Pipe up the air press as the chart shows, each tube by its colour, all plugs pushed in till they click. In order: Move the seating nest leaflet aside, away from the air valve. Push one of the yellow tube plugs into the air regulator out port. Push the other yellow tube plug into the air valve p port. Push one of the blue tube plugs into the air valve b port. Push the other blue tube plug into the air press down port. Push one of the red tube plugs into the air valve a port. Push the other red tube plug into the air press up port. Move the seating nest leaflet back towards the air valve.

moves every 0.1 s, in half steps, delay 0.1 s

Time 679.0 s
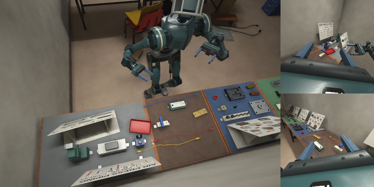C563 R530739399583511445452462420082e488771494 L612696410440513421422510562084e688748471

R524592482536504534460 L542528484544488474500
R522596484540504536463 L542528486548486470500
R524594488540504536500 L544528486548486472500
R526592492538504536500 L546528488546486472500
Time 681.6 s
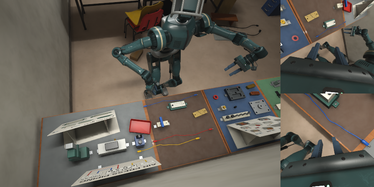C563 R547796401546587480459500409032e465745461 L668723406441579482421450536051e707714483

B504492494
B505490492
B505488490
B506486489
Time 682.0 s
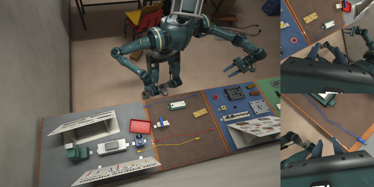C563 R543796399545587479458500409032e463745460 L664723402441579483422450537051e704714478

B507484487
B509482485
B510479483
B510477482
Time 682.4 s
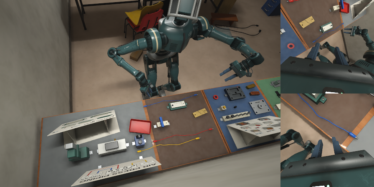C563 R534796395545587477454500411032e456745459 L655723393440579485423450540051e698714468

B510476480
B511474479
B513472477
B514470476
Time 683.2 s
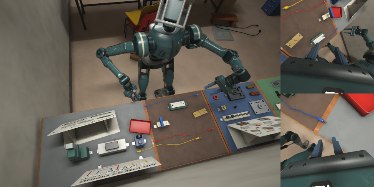C563 R501796383541586471443500418032e432745457 L620723365439579493430450550051e674714433

B516463470
B516462470
B517461469
B517461468
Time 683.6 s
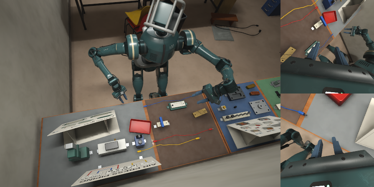C563 R479796378538586468436500424032e417745458 L596723349439579499435450557051e655714412

B517460468
B517460468
B518460467
B518460467
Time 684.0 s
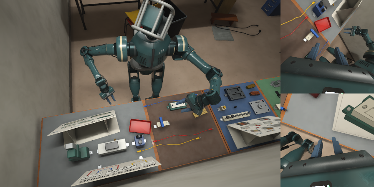C563 R454796374535586464428500430032e400745460 L567723334439579505440450563051e632714391

B518459467
B517459468
B517460468
B517461468
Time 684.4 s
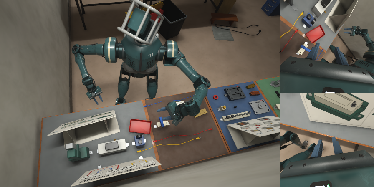C563 R428796373531586461422500438032e383745464 L537723322440579511447450568051e607714372

B517461468
B517461469
B516462470
B516464471
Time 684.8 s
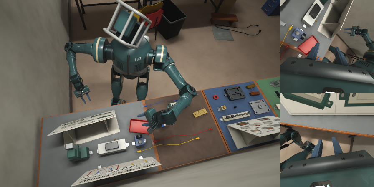C563 R400796375527586458415500447032e364745471 L503723312441579518455450574051e575714353

B515465472
B515466472
B515467473
B514469475
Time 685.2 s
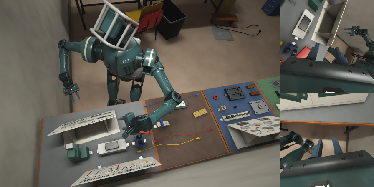C563 R381796378523586456412500453032e354745476 L479723308443579522460450577051e557714344

B513470476
B512472477
B512473478
B511476480
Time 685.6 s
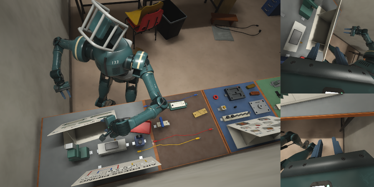C563 R362796383520586454408500460032e343745482 L455723305445579526466450580051e535714335

B510478482
B509480484
B508481485
B507483487
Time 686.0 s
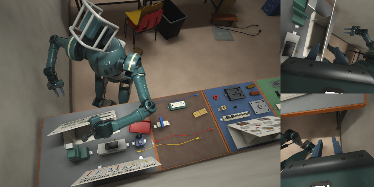C563 R349796387517586453406500465032e335745488 L436723304446579529471450581051e519714330

B507486489
B506489490
B504491492
B503493494
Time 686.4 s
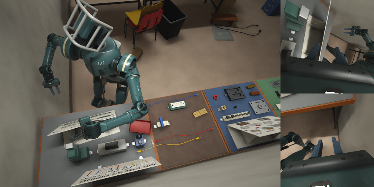C563 R340796390516586452405500469032e330745491 L424723304447579531474450582051e508714327

B502495496
hold
hold
hold
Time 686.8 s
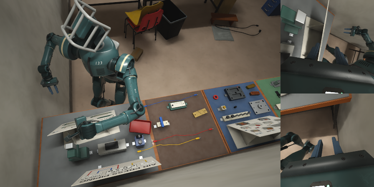C563 R337796391515586452405500470032e328745493 L420723305448579532475450583051e504714326

hold
hold
L498524500500498502500
L498548500498494506500
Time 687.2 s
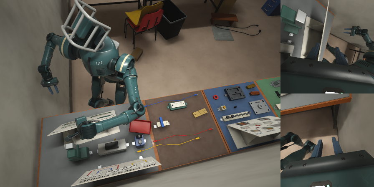C563 R337796391515587452405500470032e328745493 L421723305448579532475450583051e504714326

L498554500498494506500
L498548502498496504490
L496546510500498502500
L494542518
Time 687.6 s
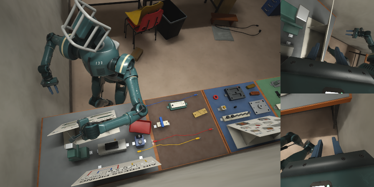C563 R337796391515587452405500470032e328745493 L420734305444577529474450582046e509720327

L492540522
L492538522
L494538522
L494536520
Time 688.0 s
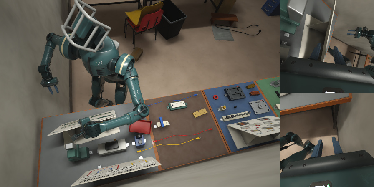C563 R337796391515587452405500470032e328745493 L418743309443577529474450582041e511725329

L496522512
L498508504
hold
L500500500500500500460
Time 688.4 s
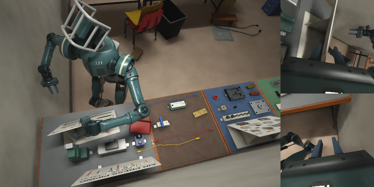C563 R337796391515587452405500470032e328745493 L418748312443577529473450582041e513727329

hold
hold
hold
hold
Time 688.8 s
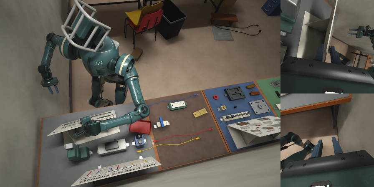C563 R337796391515587452405500470032e328745493 L418748312443577529473450582017e513727329

hold
hold
L500498500500500502500
hold
hold
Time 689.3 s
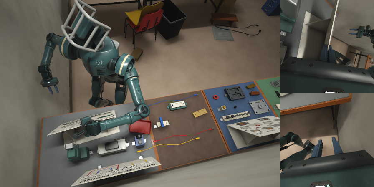C563 R337796391515587452405500470032e328745493 L418748312444577529473450582003e513727329

L500484500
L496470500500498502500
L486462502500492500500
L474466502500486500500
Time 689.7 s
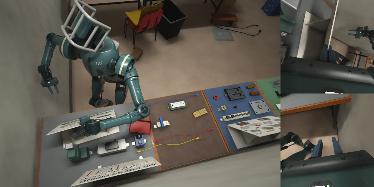C563 R337796391515587452405500470032e328745493 L416743312443577527471450582003e512725329

L458478502502480502500
L448490504502476502500
L446498504502474500500
L444498504500472500500
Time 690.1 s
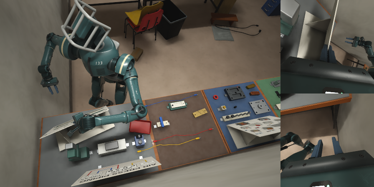C563 R337796391515587452405500470032e328745493 L408740312439577518459450576003e508724328

L444498504500472502500
L444498506502472502500
L444498506502472500500
L444498506502472500500
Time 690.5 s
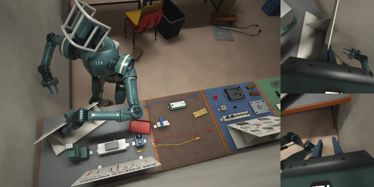C563 R337796391515587452405500470032e328745493 L395741313436577504444450566003e501722326

L450498506502472502500
L458496506502468502500
L468498504500466500500
L472498504500466500500
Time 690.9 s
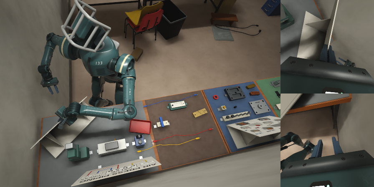C563 R337796391515587452405500470032e328745493 L384740315438577486428450548003e491719324

L474498502502468500500
L474498500502468502500
L474498494502466502500
L472500492502466502500e456482502
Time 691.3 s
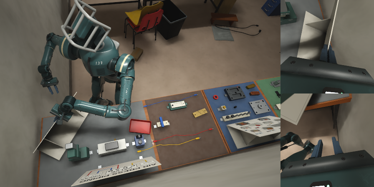C563 R337796391515587452405500470032e328745493 L379740315442577473419450531003e484717324

L468498486502466500500
L464496482500468500500
L464498474500468502500
L466498466500470502500
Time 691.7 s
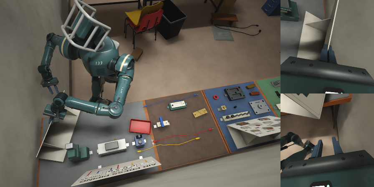C563 R337796391515587452405500470032e328745493 L371740311451577459414450509003e473713326

L468498458500472502500
L470498454500474502500
L474502452500476502500
L478506454500480500500
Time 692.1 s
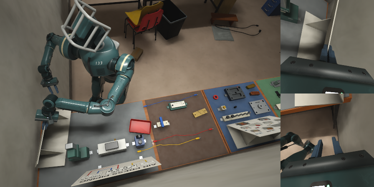C563 R337796391515587452405500470032e328745493 L364741302461577450414450490003e461712329

L484518466500488500500
L490528480500492502500
L496528490
L498522498
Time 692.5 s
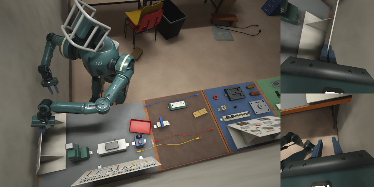C563 R337796391515587452405500470032e328745493 L361746295466577447415450482003e454713332

L500512502
hold
hold
hold
L500500500498500500529
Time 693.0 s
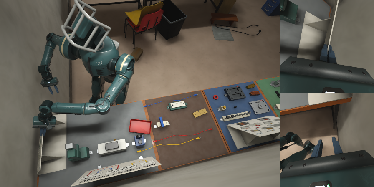C563 R337796391515587452405500470032e328745493 L361748295466577447415450482003e454715332

hold
hold
hold
hold
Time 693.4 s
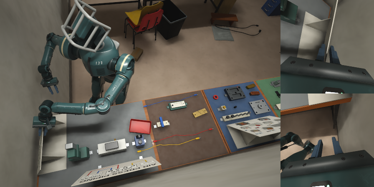C563 R337796391515587452405500470032e328745493 L361748295466577446415450482025e454715332

hold
hold
hold
L514478502
L530454506
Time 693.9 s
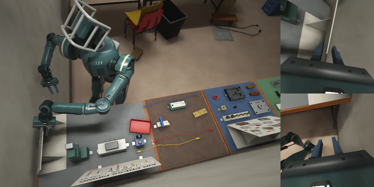C563 R337796391515587452405500470032e328745493 L361748295466577446415450482032e455714331

L550438508500496498500
L570438505502490496500
L592456501504480492500
L608484497506474488500
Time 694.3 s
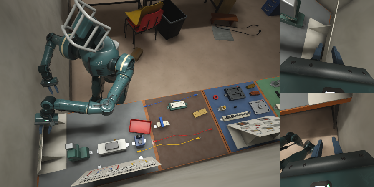C563 R337796391515586452405500470032e328745493 L371736297468578445415451479032e462709329

L614502493506472486500
L614512491508470486500
L614520491508470486500
L614526491506470486500
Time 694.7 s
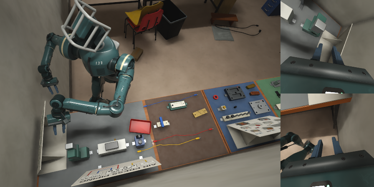C563 R337796391515586452405500470032e328745493 L395735295487582444418460460032e476707325

L614528493506470486500e564492498
L612528493508470486500e568468503
L612528491508470486500e568464507
L612530493506470486500e562472510
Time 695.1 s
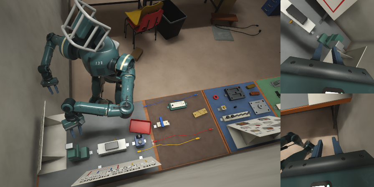C563 R337796391515586452405500470032e328745493 L420740293507585447425470441032e490705325

L610530493506470486500e560482512
L608528493508472486500e558486514
L608528493508472488500e558490516
L608528493506472488500e552494516
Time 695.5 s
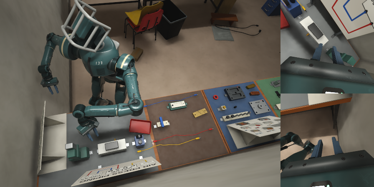C563 R337796391515586452405500470032e328745493 L447747291529585456439481423032e507700328

L608530495506470486500e550494518
L608530495506470486500e548502518
L608528495506472486500e548510518
L608528495506472486500
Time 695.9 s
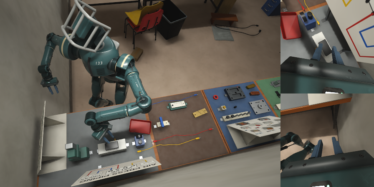C563 R337796391515586452405500470032e328745493 L468753290544584466454489412032e516700331

L606530495506472488500
L606530495506472488500
L604528495506472488500
L600528493504476488500
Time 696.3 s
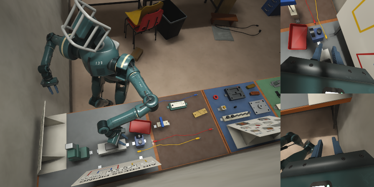C563 R337796391515587452405500470032e328745493 L492760289557580481473496404032e526704335

L584524493502484492500
L564518496
L536510498
hold
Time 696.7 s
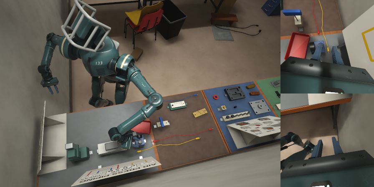C563 R337796391515587452405500470032e328745493 L510765287563577490485500401032e533707339

hold
hold
hold
hold
B499501501
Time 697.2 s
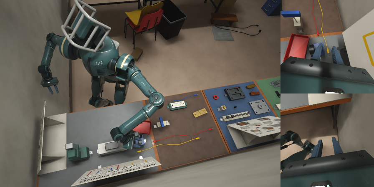C563 R337796391515587452405500470032e328745493 L512765287563577490485500401032e534708340

B498505504
B496510509
B493515513
B490519517
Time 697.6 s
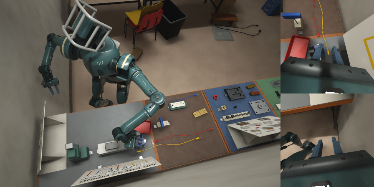C563 R340796390516586452405500469032e329745491 L516765288564577491486499401032e537708341

B488523521
L502500500 B487527525
B486530528
B484533530
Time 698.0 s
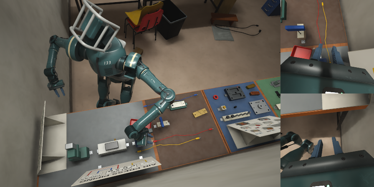C563 R356796384519587454408500462032e340745483 L539765295564577495494499400032e560708351

B483535531
B482536532
B482536533
B482535533
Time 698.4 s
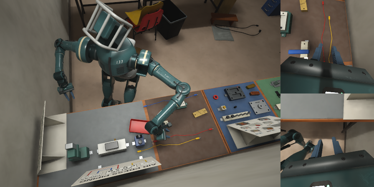C563 R376796378523587455411500454032e350745476 L566765305564577501502499400032e578708361

B482535532
B483533530
B485531528
B487528525
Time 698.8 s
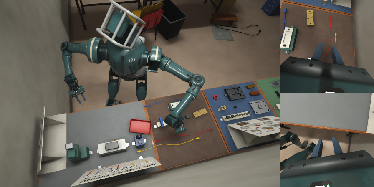C563 R399796374527587458416500446032e363745469 L595765320564577507512499401032e602708376

B488525522
B490521519
B492516515
B495511510
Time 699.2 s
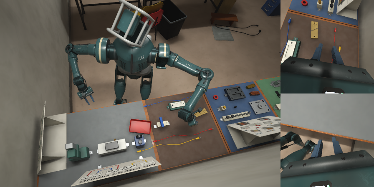C563 R416796372530587460420500440032e373745464 L615765331563577511519499402032e618708388

B497506506
hold
hold
hold
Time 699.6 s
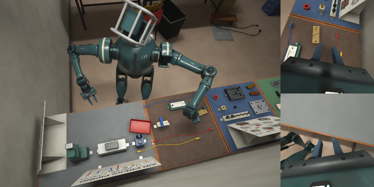C563 R420796372531587460421500438032e376745463 L621765335563577513521499402032e623708392

hold
hold
L496512482
L492526462500504500500
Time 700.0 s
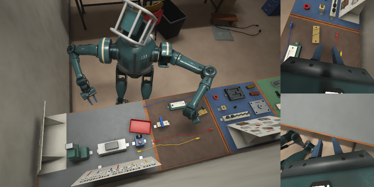C563 R420796372531587460421500438032e376745463 L620765335563577513521499402032e623708392

L490538444500516496500
L489546434500526494500
L489550426500530492500
L489552426500532492500
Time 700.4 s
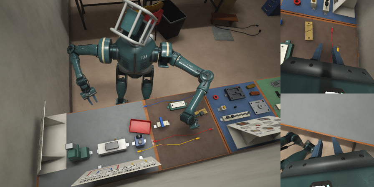C563 R420796372531587460421500438032e376745463 L618773324566575506510499401032e617710384

L493558428500532492500
L502560436500528494500
L512556458500516496500
L518548482
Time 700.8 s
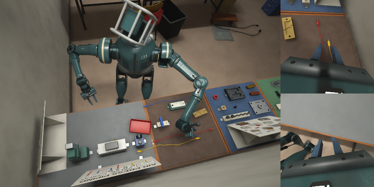C563 R420796372531587460421500438032e376745463 L617787308570571491487500401032e608718375

L514528496
hold
hold
L500500500
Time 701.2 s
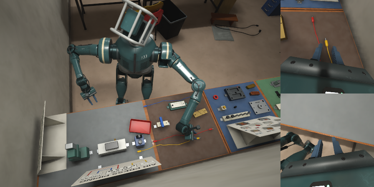C563 R420796372531587460421500438032e376745463 L620792307570571490486500401032e607720374

L504504498
L516522494
L528542492e490518494
L536554492e486524492
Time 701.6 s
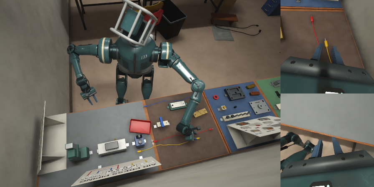C563 R420796372531586460421500438032e376745463 L622795306570571490486500401032e607721374

L536556494
L528546500
L518530502
L508512502
